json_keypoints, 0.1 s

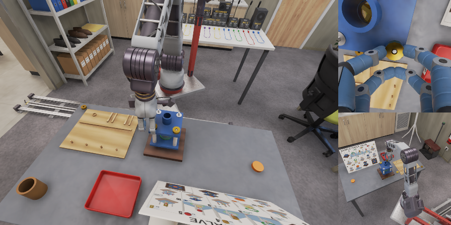R 722 -303 970, 0 0 -100, 92 -39 0, 20, tips 18 -18 145, 18 18 146, -18 4 142, -18 -5 142. Base. Camera 1062 -397 1422, -60 31 -73, 43 90 4
{"arm": {"points": [722.5, -302.8, 1090.3, 704.0, -295.1, 970.3, 740.7, -310.8, 970.3], "thumb": [18.0, -17.7, 144.9], "index": [18.4, 18.3, 145.9], "middle": [-18.4, 4.5, 142.2], "ring": [-18.4, -4.8, 142.4]}, "base": [0.0, 0.0, 0.000]}

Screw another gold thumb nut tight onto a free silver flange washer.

{"arm": {"points": [722.5, -301.8, 1090.3, 710.9, -296.7, 970.3, 733.8, -307.3, 970.3], "thumb": [18.4, 11.8, 129.3], "index": [15.4, -25.8, 116.9], "middle": [-18.4, -28.2, 118.9], "ring": [-18.4, 28.2, 119.0]}, "base": [0.0, 0.1, 0.000]}
